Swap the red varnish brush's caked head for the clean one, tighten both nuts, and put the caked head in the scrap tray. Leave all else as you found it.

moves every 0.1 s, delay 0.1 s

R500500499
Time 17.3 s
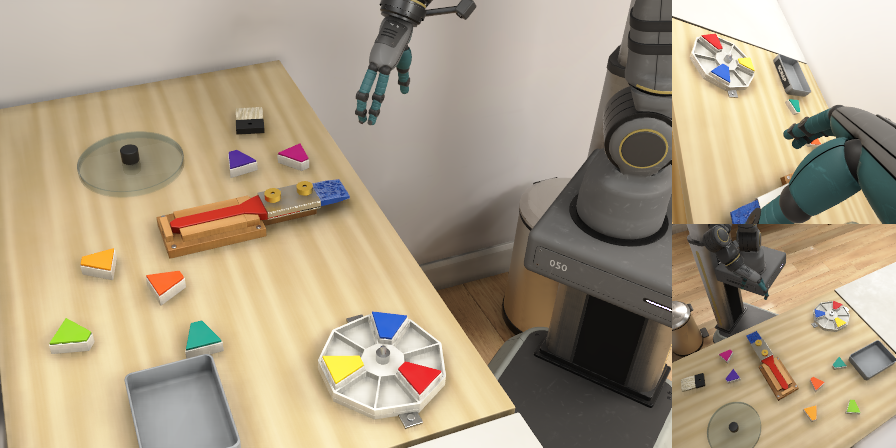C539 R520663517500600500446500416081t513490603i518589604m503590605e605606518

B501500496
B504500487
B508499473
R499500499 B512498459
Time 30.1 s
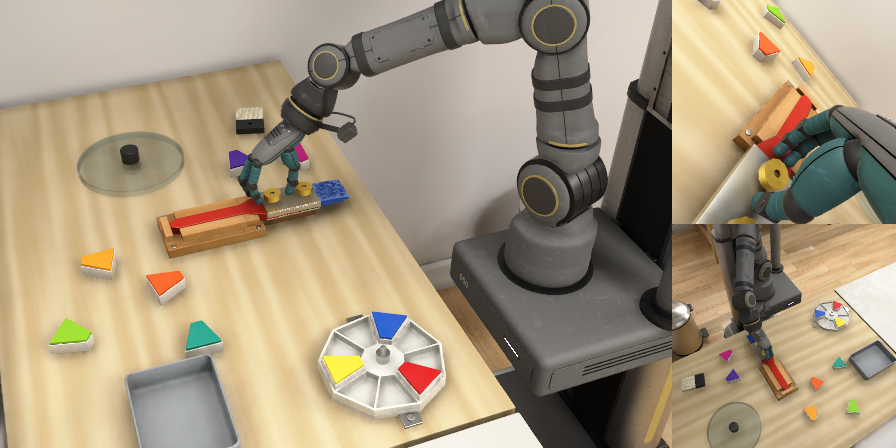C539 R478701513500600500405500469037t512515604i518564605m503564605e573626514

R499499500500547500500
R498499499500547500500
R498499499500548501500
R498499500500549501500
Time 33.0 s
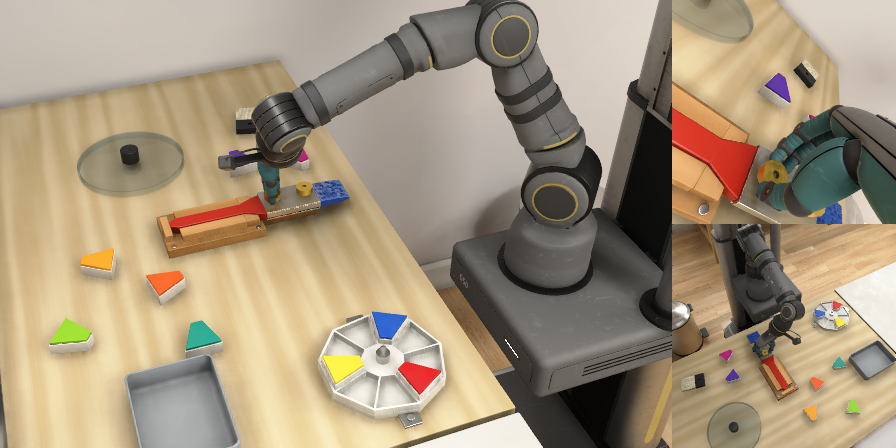C539 R477701513500600499484501599018t513524604i518555605m504555605e557631514

R501500499500437500500
R501500500500443500500
R501500500500447501500t500514496
R500500500500451501500
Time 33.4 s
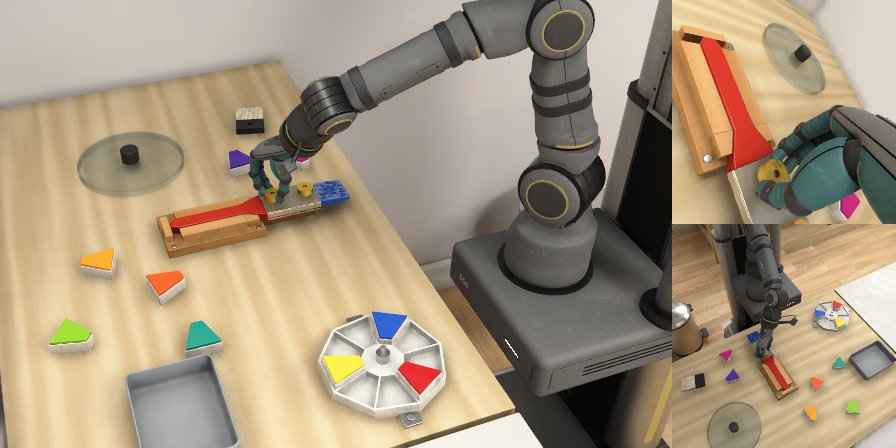C539 R477701513501600500418501557018t514525604i518555605m503555605e573626510

R500500501500452501500
R499500501499453501500
R499499501499453501500
R498499501499453501500
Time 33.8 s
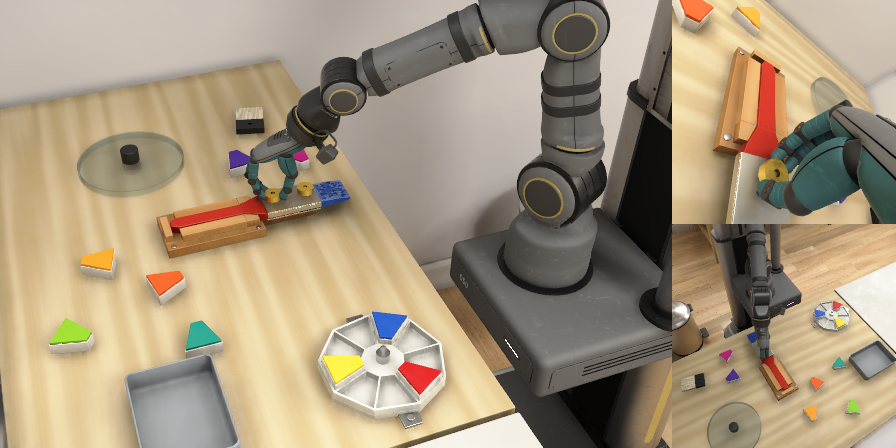C539 R478701513501600501400501509018t514525604i518556605m503556605e577626509

R498499500499451501500e483504526
R498499500499449501500t499513496
R498499500498445500500
R498499500498440500500
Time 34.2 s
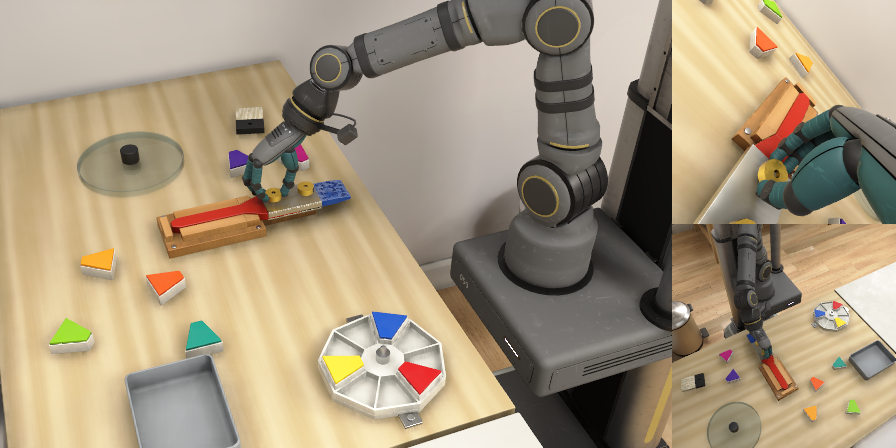C539 R478701513500600501406501466018t514525604i518555605m503555605e573626514

R498499500498434500500
R498499500499429500500
R499499501499426500500
R499500501499426500500
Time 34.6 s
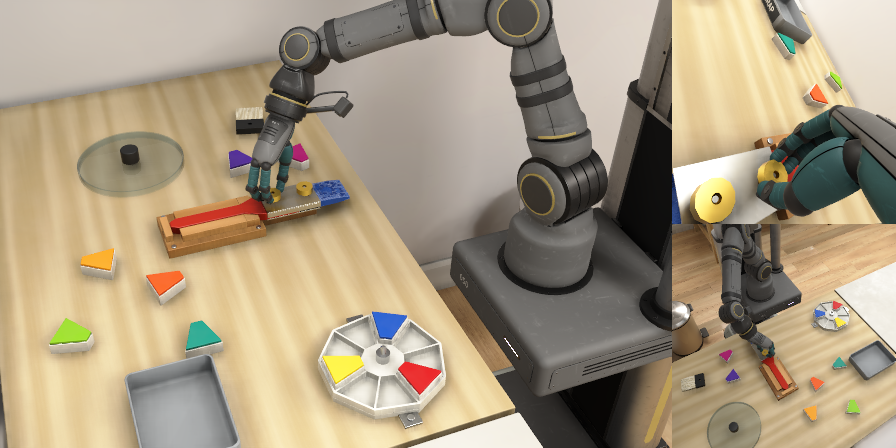C539 R477701513500600501453500412018t513524604i518555605m503555605e562632528

R499500501499433500500
R499500501500444499500t499511497i500493498m500497499
R499500500500462499500t500504499i500498499m500499499
R499500500500481499500t500499500i500501500m500501500
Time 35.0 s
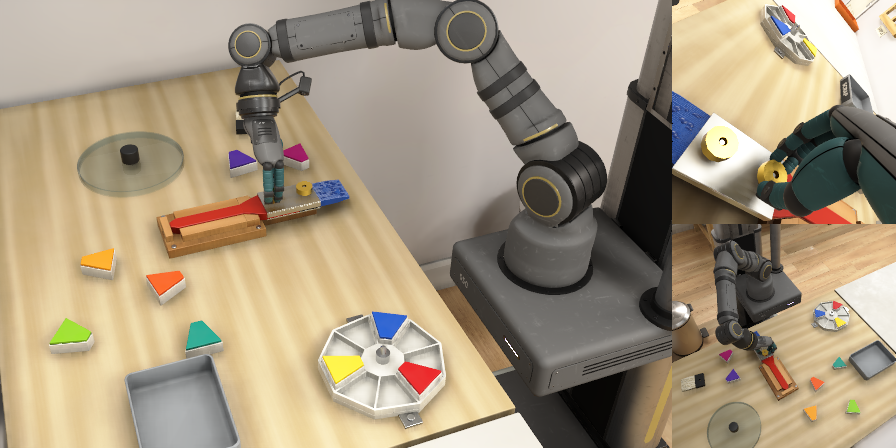C539 R477701514499600500524500403018t513524604i518555605m503555605e546645535

R500500499500504499500t500499500i500501500m500501500
R500500499500525500500t499498500i500502500m500502500
R500500499500546500500t499498500i500502500m500503500
R500499499500561500500t499494500i500506500m500506500
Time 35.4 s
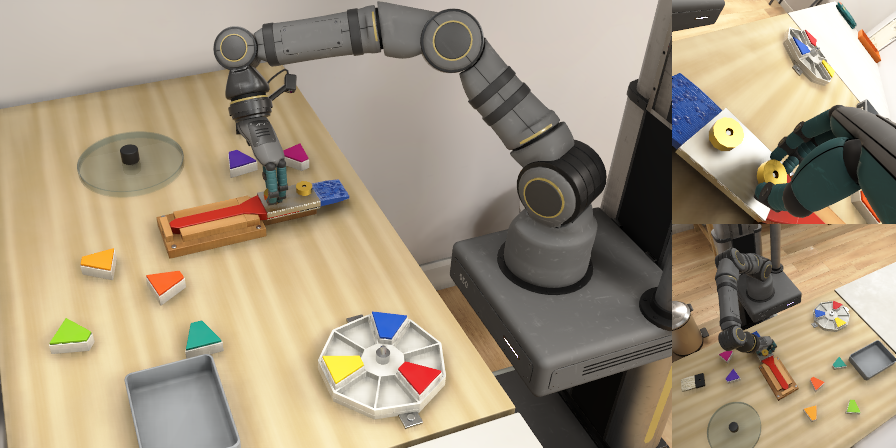C539 R477701514500600500532500405022t514522604i518557605m503556605e544647535

R500499499500570500500t500492500i500507500m500506500
R501500500499573500500t500494500i500505500m500505500
R500500501499572500500
R500501501499569500500
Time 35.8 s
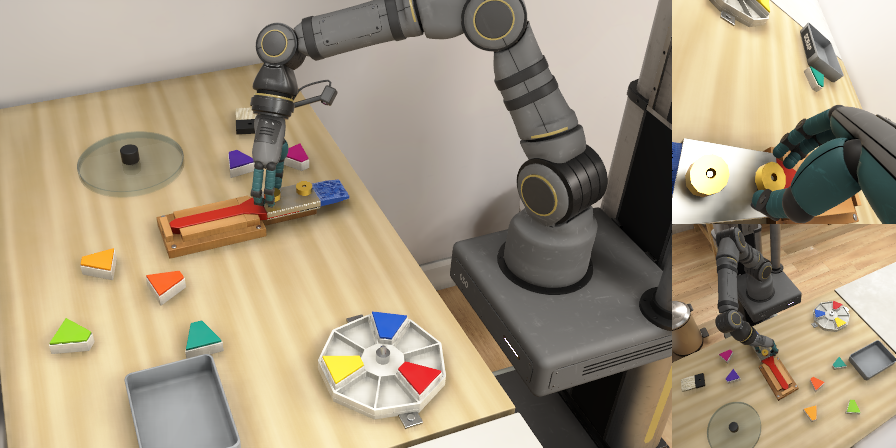C539 R477700513500600500466500406035t513515604i518563605m503563605e559635531

R500500501500563500500
R500500501500558500500
R499500500500553500500
R499500500500550500500
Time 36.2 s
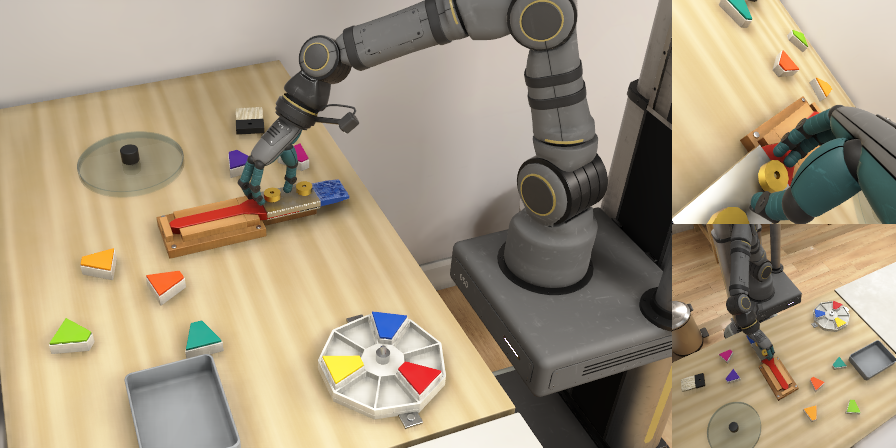C539 R477701513500600500413500450037t513514604i518563605m503564605e571627517

R499500499500548500500
R499499499500547501500
R499499499500547501500
R499499499500547501500
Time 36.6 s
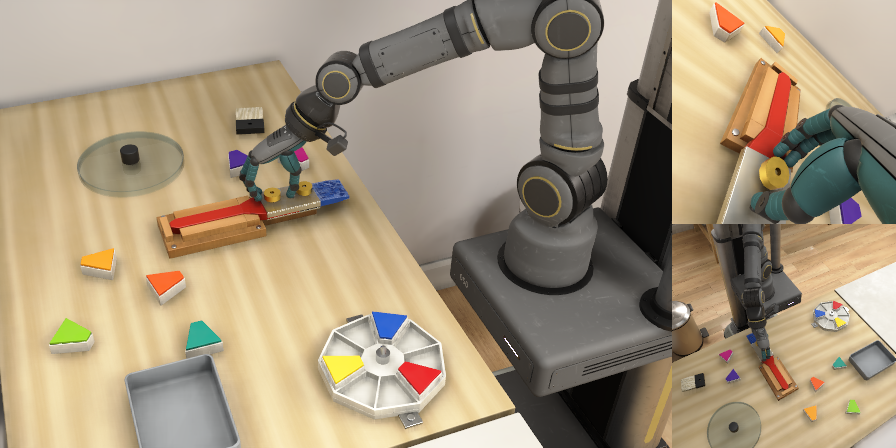C539 R478701513501600500400501494037t513514604i518563605m503564605e576626510

R498499500500549501500
R497498501501551501500
R497498502501556501500
R497497502501561501500e460511519
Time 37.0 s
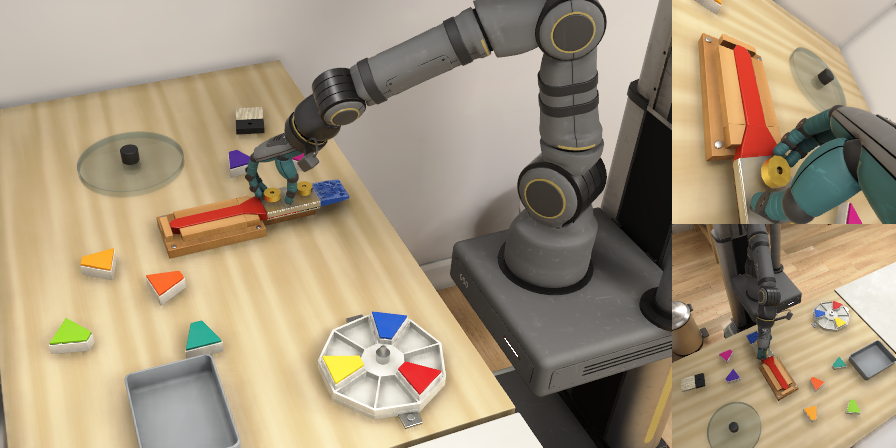C539 R478701513502600499412502548037t513514604i518563605m503564605e574626509

R497498502501567501500
R498499501501571501500
R499500501501574501500
R500500501502574500500t500504500i500498500m500498500
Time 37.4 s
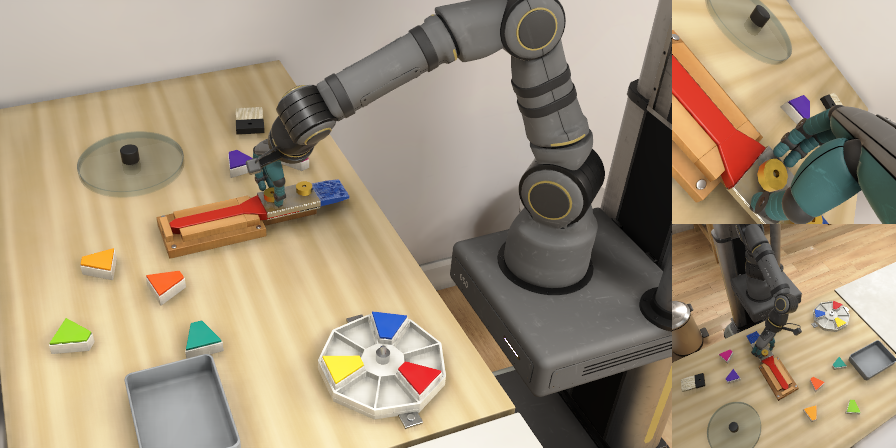C539 R477700513500600498461502592037t513514604i518563605m503564605e561630514

R501500501502567499500t500509500i500492500m500492500
R501500500501556498500t500512500i500489500m500489500e457532498
R501500500501538499500t500502500i500499500m500500501
Rt500507498i499497499m500499499
